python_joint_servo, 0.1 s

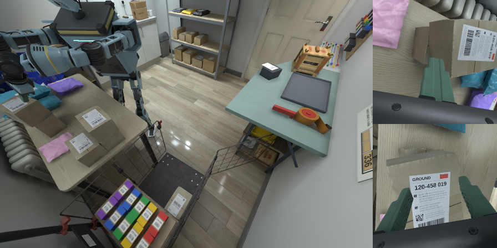R joints 124 27 -109 40 112 -113 111, 576 -350 1052, -41 1 -91, -90 16 41, 66. L joints 114 -5 -80 48 -81 71 -153, 609 -134 1063, 10 -50 -86, -44 -80 41, 0. Torso joints 445. Base. Camera 1060 750 1490, -63 -7 -77, -9 100 -2
right.servo_j([2.163, 0.476, -1.904, 0.696, 1.963, -1.980, 1.937])
right.gripper.move(0.066)
left.servo_j([1.992, -0.080, -1.402, 0.843, -1.414, 1.235, -2.676])
left.gripper.move(0.000)
torso.move(0.445)
base.move(0.000, 0.000, 0.000)

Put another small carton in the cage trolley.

right.servo_j([2.161, 0.468, -1.905, 0.685, 1.961, -1.982, 1.934])
left.servo_j([1.990, -0.078, -1.400, 0.841, -1.412, 1.234, -2.680])
base.move(-0.010, -0.013, -0.029)
